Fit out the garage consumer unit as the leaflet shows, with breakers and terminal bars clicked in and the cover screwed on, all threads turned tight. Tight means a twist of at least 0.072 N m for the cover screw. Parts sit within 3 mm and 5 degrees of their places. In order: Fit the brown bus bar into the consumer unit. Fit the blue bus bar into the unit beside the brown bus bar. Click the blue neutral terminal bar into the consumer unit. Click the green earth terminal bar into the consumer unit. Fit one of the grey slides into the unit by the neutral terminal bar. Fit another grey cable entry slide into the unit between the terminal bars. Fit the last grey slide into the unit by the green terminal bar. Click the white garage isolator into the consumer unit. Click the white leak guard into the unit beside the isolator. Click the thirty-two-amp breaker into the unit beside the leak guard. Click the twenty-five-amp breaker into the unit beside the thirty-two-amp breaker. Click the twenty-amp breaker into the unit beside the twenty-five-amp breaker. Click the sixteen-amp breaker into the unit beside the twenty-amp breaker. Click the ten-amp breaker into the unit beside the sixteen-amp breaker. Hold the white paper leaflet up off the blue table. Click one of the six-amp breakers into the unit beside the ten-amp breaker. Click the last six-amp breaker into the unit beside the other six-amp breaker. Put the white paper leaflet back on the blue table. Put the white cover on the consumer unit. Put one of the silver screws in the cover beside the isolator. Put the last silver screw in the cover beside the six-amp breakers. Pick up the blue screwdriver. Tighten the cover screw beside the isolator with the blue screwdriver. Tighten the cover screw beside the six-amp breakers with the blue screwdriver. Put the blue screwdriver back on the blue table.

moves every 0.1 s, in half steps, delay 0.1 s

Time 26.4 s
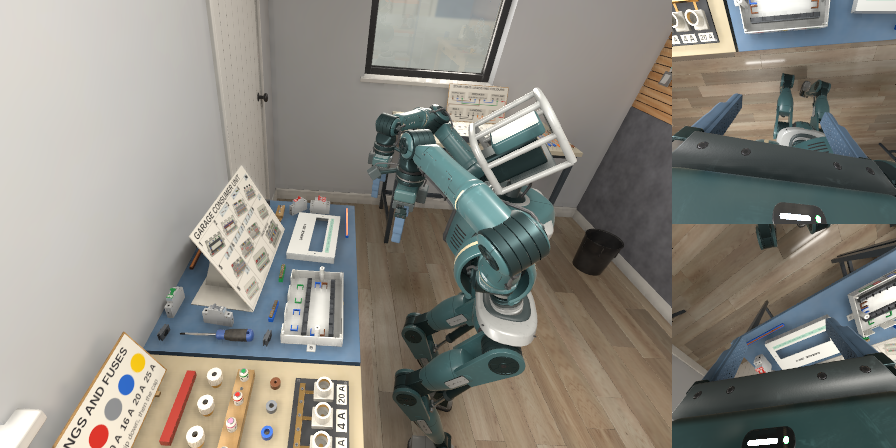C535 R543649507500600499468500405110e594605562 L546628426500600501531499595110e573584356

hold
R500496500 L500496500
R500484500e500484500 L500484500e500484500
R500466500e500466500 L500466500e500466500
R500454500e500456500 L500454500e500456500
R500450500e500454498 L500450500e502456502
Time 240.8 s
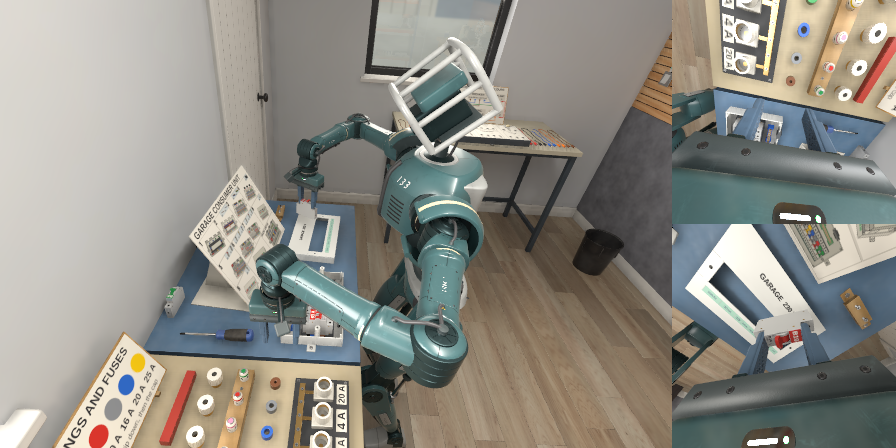C535 R484680521500600500420500560044e526624582 L478666366500600500400500502054e542616328

R504510487500514500500
hold
L500500500
hold
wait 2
B499500503
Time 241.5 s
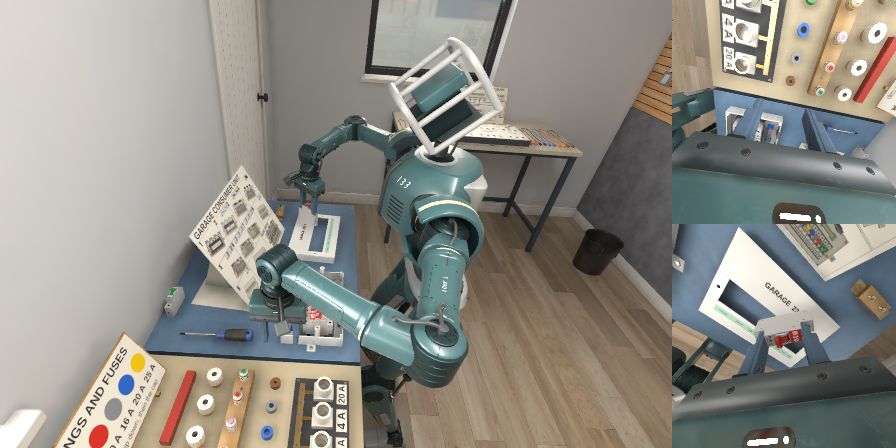C535 R485682519500600500425500567044e526625582 L478666366500600500400500502054e542616328

B498499511
B496497523
B494496536
B491495547
B490494556
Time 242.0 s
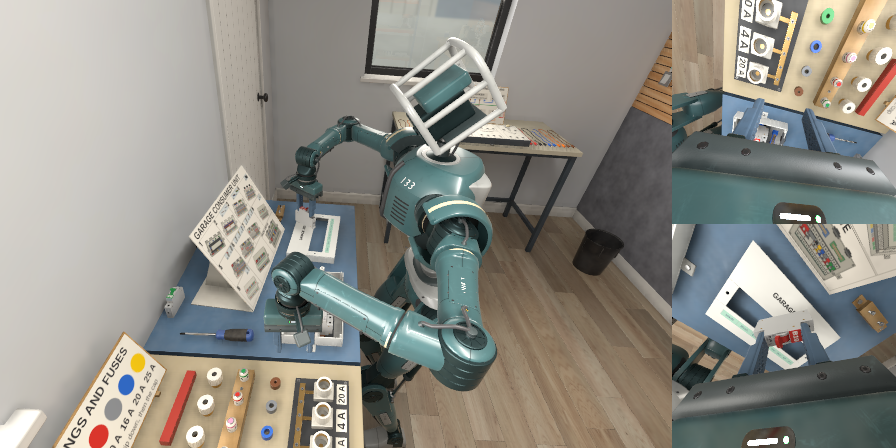C535 R482682510501600500419500558044e516625577 L491666358500600500400500491054e559616326

B489493563
B488493569
B487492573
B486492574
B486492575
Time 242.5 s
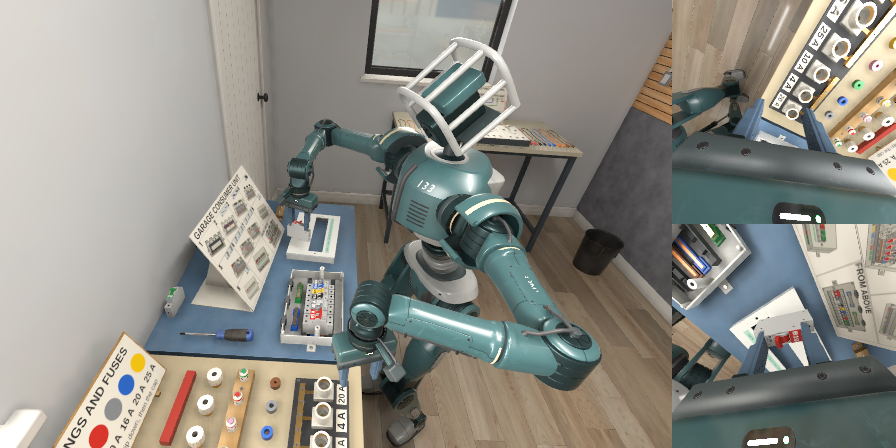C535 R479682485500600501405500532044e493625561 L532666342500600500407500462054e602616331

B487492572
B488492568
B489493561
B491494553
B492495544
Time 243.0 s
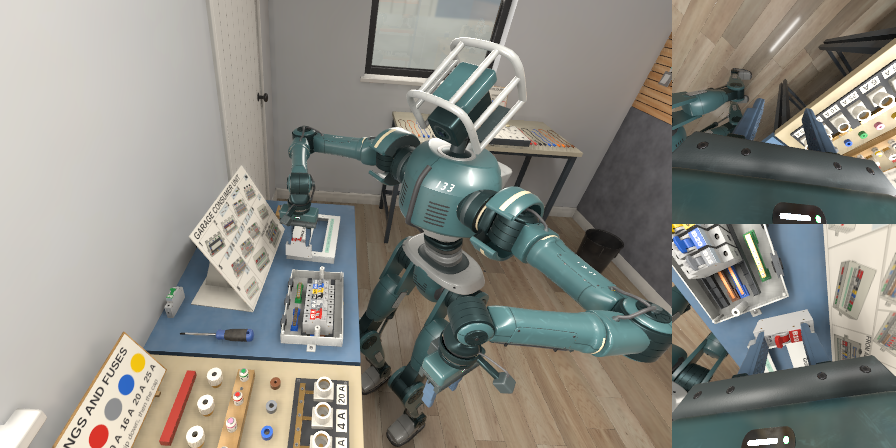C535 R481682466500600501401500510044e477625540 L565666338500600500418500443054e640616345

B494497532
B496498521
B499499509
hold
hold
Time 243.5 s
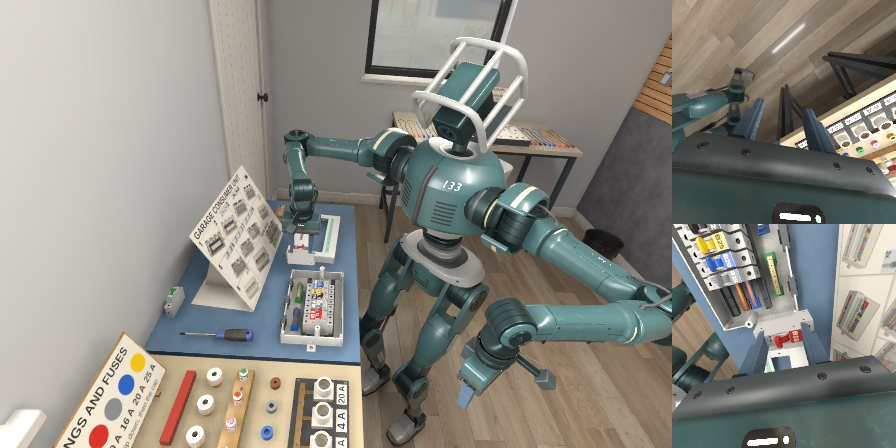C535 R483682460500600501400500503044e473625534 L575666338500600500422500437054e649616350

hold
hold
R516500487
R533500475
R550500460
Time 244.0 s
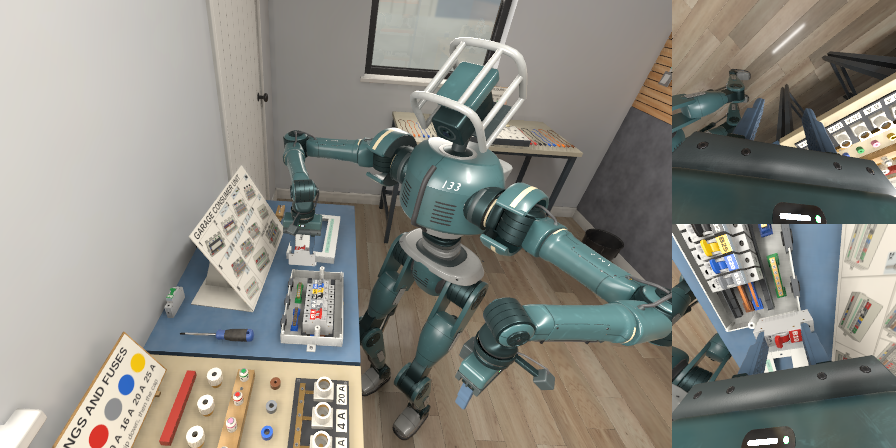C535 R486682457500600501400500503044e472625531 L575666338500600500422500437054e649616350

R559504452500498500500
R558516455
R547528464
R529532479498500500500
R511528490
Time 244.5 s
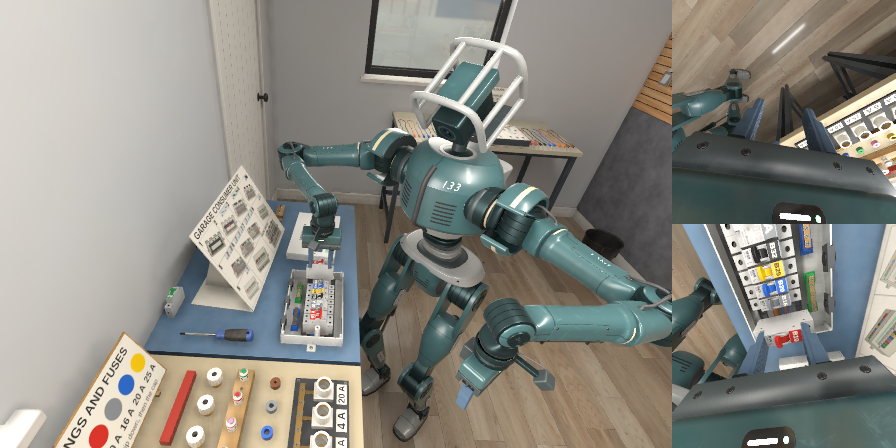C535 R500688447500600500400500502044e470630516 L575666338500600500422500437054e649616350

R504516497
hold
hold
R499514492502500498500
R498528486
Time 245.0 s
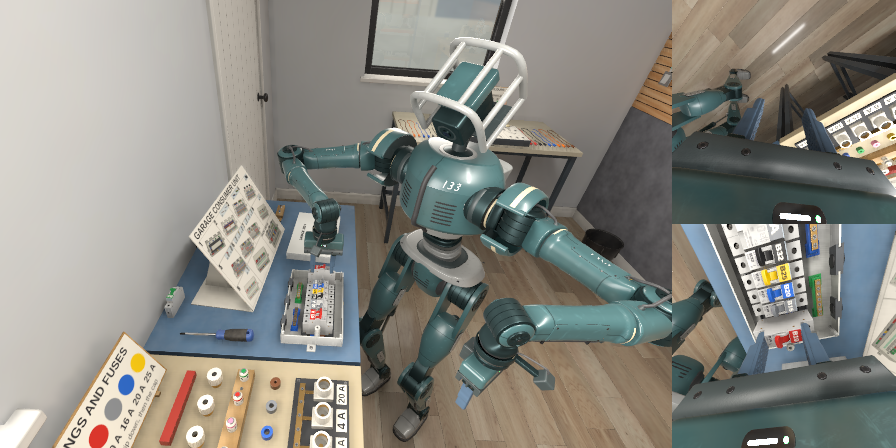C535 R500692446501600501400501503044e470631515 L575666338500600500422500437054e649616350

R500528490
R499518496
R500516500
R500518500
hold
